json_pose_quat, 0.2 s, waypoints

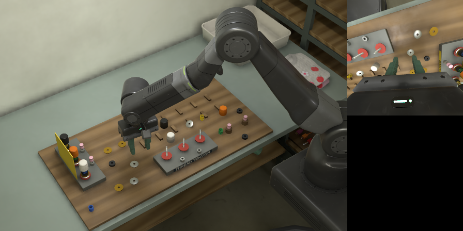R 447 418 870, -1 -1 -100, 15 99 -1, 39. Base. Camera -524 936 2091, 59 -39 -70, -55 -83 0
{"arm": {"position": [0.447, 0.418, 0.870], "rotation": [0.002, -0.075, -0.997, 0.003], "gripper": 0.039}, "base": [0.000, 0.000, 0.000]}

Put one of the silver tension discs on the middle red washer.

{"arm": {"position": [0.458, 0.438, 0.833], "rotation": [0.001, -0.024, -1.000, 0.001]}, "base": [0.000, -0.001, 0.000]}
